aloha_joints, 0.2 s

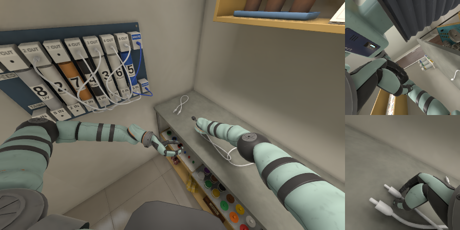R joints 74 10 -108 34 -140 60 -64, 637 -113 862, 28 19 -94, 56 -83 0, 12, tips 13 22 104, 13 57 105, 5 37 62. L joints 56 61 -83 111 -6 49 -35, 349 36 1071, 42 -89 -16, 87 44 -21, 25, tips 13 -21 104, 18 -59 105, 3 -58 105. Torso joints 362. Base. Head 10 42. Camera 89 16 1498, 71 13 -69, 17 -99 0
[0.976, 1.071, -1.449, 1.929, -0.113, 0.849, -0.607, 0.31, 0.013, -0.021, 0.104, 0.018, -0.059, 0.105, 0.003, -0.058, 0.105, 1.287, 0.167, -1.889, 0.601, -2.450, 1.053, -1.110, 0.15, 0.013, 0.022, 0.104, 0.013, 0.057, 0.105, 0.005, 0.037, 0.062, 0.362, 0.000, 0.000, 0.000, 0.173, 0.732]

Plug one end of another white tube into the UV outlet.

[0.977, 1.070, -1.449, 1.928, -0.113, 0.850, -0.606, 0.31, 0.013, -0.021, 0.104, 0.018, -0.058, 0.105, 0.003, -0.058, 0.105, 1.283, 0.161, -1.888, 0.590, -2.447, 1.050, -1.115, 0.00, 0.015, 0.043, 0.097, 0.016, 0.036, 0.098, 0.005, 0.037, 0.059, 0.362, 0.000, 0.000, 0.000, 0.173, 0.732]
